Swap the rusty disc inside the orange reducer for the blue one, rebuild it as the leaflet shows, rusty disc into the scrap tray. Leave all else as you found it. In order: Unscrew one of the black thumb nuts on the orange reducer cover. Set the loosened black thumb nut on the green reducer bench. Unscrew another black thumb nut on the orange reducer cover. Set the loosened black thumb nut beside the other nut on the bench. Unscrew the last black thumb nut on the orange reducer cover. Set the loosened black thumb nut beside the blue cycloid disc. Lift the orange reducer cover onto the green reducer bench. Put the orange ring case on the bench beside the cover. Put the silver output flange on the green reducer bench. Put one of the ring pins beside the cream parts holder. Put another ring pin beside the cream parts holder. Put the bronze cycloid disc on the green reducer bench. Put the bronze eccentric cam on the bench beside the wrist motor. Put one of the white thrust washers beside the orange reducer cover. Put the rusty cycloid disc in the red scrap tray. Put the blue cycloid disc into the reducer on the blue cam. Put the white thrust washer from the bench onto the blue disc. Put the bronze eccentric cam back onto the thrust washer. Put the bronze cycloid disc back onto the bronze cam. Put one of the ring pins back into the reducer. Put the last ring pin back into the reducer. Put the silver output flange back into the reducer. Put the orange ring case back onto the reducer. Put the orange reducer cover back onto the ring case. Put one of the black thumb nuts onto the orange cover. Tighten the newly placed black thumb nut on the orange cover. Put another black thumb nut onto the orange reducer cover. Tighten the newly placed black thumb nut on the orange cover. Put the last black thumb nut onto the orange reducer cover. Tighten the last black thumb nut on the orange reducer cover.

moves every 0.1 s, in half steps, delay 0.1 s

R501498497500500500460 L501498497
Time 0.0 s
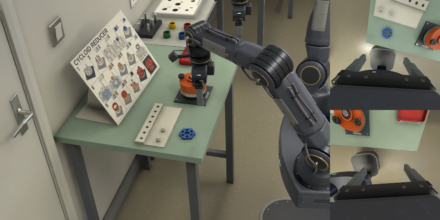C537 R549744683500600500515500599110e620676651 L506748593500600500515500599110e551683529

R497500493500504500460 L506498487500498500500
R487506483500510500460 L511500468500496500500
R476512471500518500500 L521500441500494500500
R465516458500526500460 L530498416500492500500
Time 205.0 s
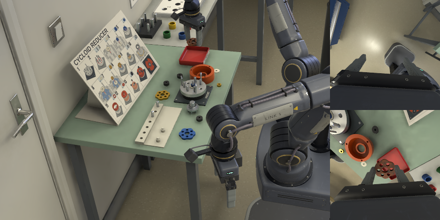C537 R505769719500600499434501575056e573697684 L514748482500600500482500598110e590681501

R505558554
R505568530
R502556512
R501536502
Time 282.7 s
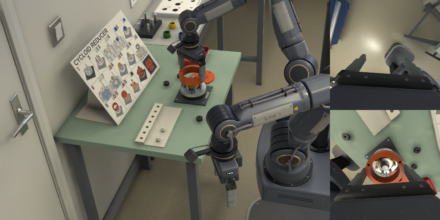C537 R500771658500600500434500575103e573685667 L514748482500600500482500598110e590681501

R502510499
R502510499
R502508499
R502508499
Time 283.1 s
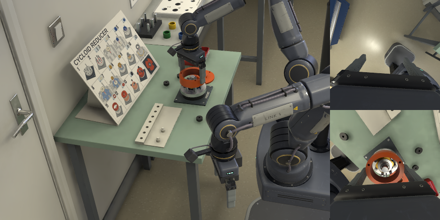C537 R500774658500600500434500575103e572686668 L514748482500600500482500598110e590681501

R502508499
R502508499
R502508499
R502508499
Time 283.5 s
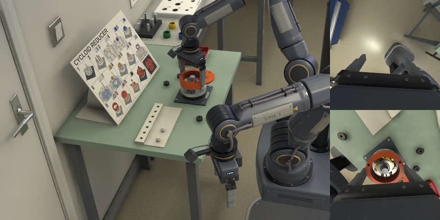C537 R500776658500600500434500575103e571686668 L514748482500600500482500598110e590681501

R502508499
R502508499
R502508499
R502510499
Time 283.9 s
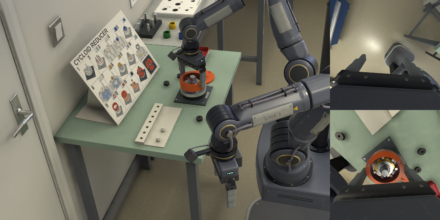C537 R500779658500600500434500575103e570687668 L514748482500600500482500598110e590681501

R502510499
R502508499
R502506499
R502504499
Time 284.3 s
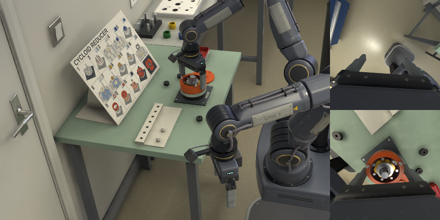C537 R500781658500600500434500575103e569687668 L514748482500600500482500598110e590681501

hold
hold
R502498499
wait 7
R502498499500500500510
hold
hold
hold
hold
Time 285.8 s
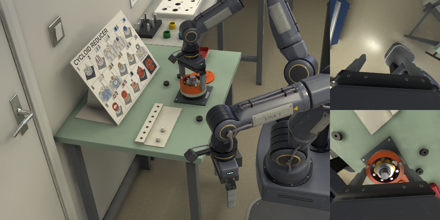C537 R500781658500600500434500575110e569687668 L514748482500600500482500598110e590681501

hold
R503496501
R503480501
R501460502501500502460
R502438506500500500460
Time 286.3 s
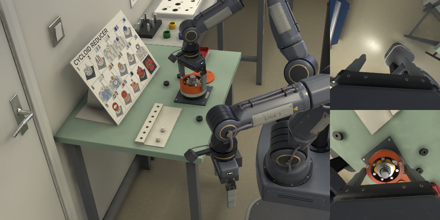C537 R500777658500600500434500575110e571686668 L514748482500600500482500598110e590681501

R509432518500500500460
R520454548
R530480579500500500460
R533496594500500500464
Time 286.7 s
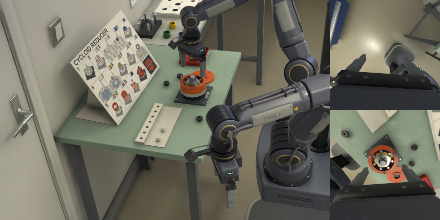C537 R503767665500600500434500575084e578684668 L514748482500600500482500598110e590681501

R535506594
R531530576500498500500
R523554562
R513570536
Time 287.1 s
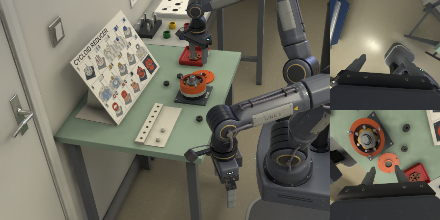C537 R509772683500600500433500575055e581685672 L514748482500600500482500598110e590681501

R509572518
R505556507
R503534501
R502516499
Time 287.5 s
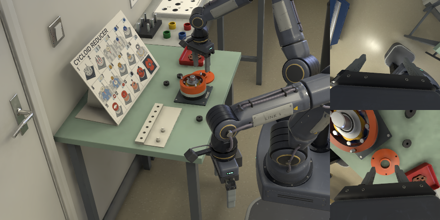C537 R510785687500600500433500575055e577688675 L514748482500600500482500598110e590681501

hold
hold
R502500499
R502512499
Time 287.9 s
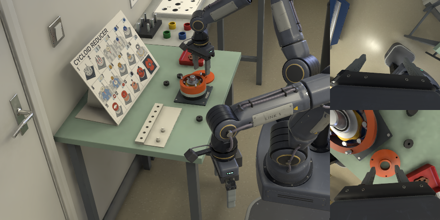C537 R510787687500600500433500575055e577688675 L514748482500600500482500598110e590681501

R502524499
R500528500
R500524500500502500500
R502514499
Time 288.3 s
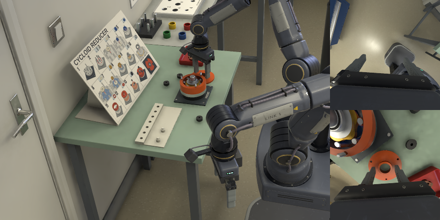C537 R510793687500600500434500575055e575690676 L514748482500600500482500598110e590681501

hold
hold
R502498499500500500460
R502498499500500500460
R502498499500500500460
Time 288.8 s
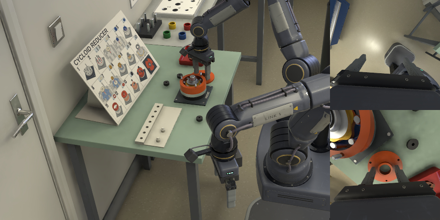C537 R510793687500600500434500575047e574690676 L514748482500600500482500598110e590681501

R502498499500500500460
R502498499500500500490
R500498500500500500490
R500498500500500500490
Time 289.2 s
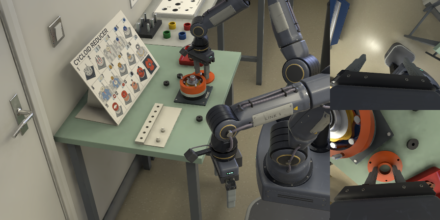C537 R510793687500600500434500575043e574690676 L514748482500600500482500598110e590681501

hold
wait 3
R503480501
R503458501
R502434499
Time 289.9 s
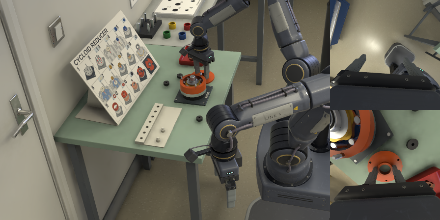C537 R510790687500600500434500575043e576689675 L514748482500600500482500598110e590681501

R501420497
R499416492
R496416482
R486436458
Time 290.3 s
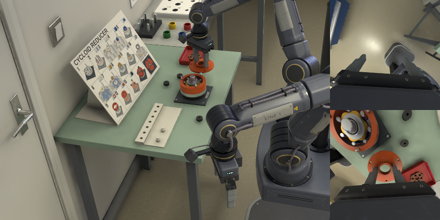C537 R510774686500600500434500575043e581685671 L514748482500600500482500598110e590681501

R476454432
R470474415
R470490409
R471504411
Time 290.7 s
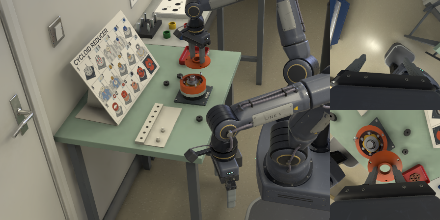C537 R504765668500600500434500575043e578684668 L514748482500600500482500598110e590681501

R474512426498502501500
R485520454
R495524481
R500516496
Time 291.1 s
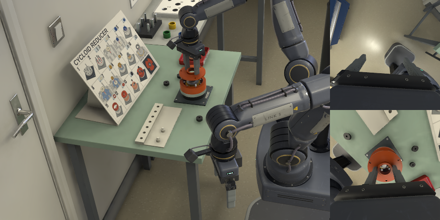C537 R500769658500600500435501576043e573685666 L514748482500600500482500598110e590681501

R503504501
hold
hold
hold
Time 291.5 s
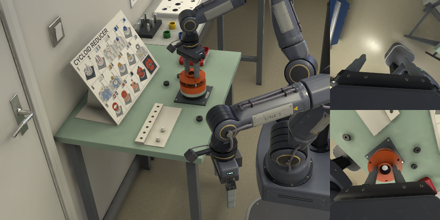C537 R500770658500600499435501576043e573685666 L514748482500600500482500598110e590681501

hold
R503498501503500501500
R503500501
hold
R502502499
R502502499
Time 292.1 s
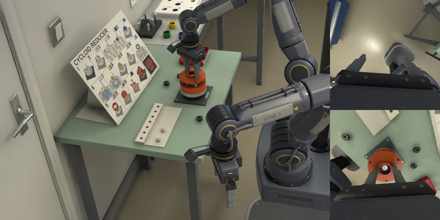C537 R500771658500600500435500576043e573685666 L514748482500600500482500598110e590681501

R502502499
R502502499
R502502499
R503504501
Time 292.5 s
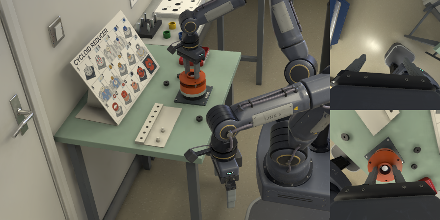C537 R500771658500600500435500576043e573685666 L514748482500600500482500598110e590681501

R503506501
R502508499
R502510499
R502510499
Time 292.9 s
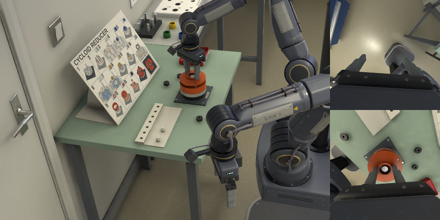C537 R500774658500600500435500576043e572685667 L514748482500600500482500598110e590681501

R501508502
R501508502
hold
hold
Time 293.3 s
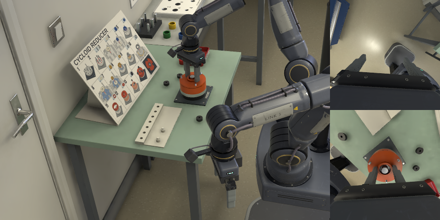C537 R500776658500600500435500576043e571686667 L514748482500600500482500598110e590681501

hold
R502500499500500500513
hold
hold
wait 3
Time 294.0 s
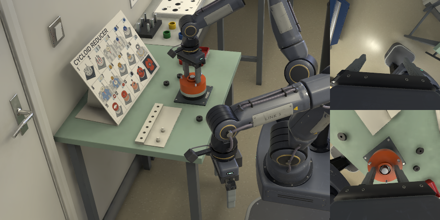C537 R500776658500600500435500576056e571686667 L514748482500600500482500598110e590681501

R503488501500500500477
R503468501
R504458482
R506462447e509492490
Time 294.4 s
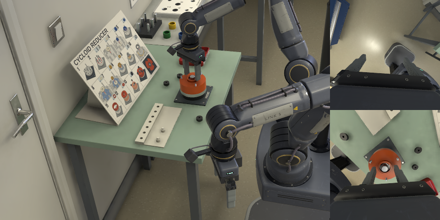C537 R500770656500600500435500576038e573684666 L514748482500600500482500598110e590681501

R508474418
R510488402500498500500
R511496393
R511498393
